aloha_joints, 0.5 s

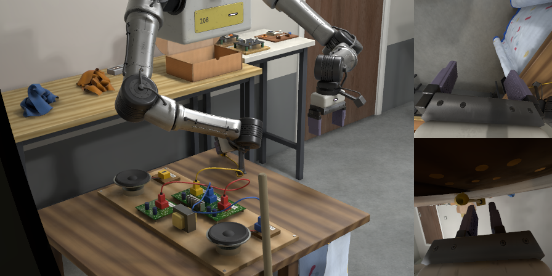R joints 45 40 -83 96 107 -95 65, 292 -173 31, -83 19 -53, -22 -97 0, 25. L joints 54 15 -67 88 55 -98 63, 517 28 106, 0 0 -100, 0 -100 0, 94. Torso joints 469. Base. Camera 1651 -1389 807, -71 60 -38, 65 76 -2
[0.945, 0.266, -1.176, 1.530, 0.955, -1.718, 1.095, 1.00, 0.784, 0.705, -1.445, 1.671, 1.866, -1.653, 1.138, 0.26, 0.469, 0.000, 0.000, 0.000]

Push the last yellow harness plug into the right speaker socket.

[0.945, 0.266, -1.176, 1.531, 0.955, -1.718, 1.095, 1.00, 0.767, 0.704, -1.442, 1.649, 1.863, -1.633, 1.129, 0.00, 0.469, 0.000, 0.000, 0.000]
